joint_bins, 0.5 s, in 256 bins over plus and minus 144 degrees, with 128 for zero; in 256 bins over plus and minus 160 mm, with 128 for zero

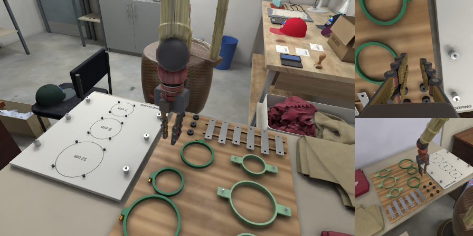R joints -37 17 29 101 0 32 25, 447 314 76, 1 0 -100, 21 -98 0, 24. Torso joints 214. Base. Camera 832 615 559, -62 -45 -64, -61 79 4

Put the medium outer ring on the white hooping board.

124 129 128 127 128 128 126 47 128 128 128 128
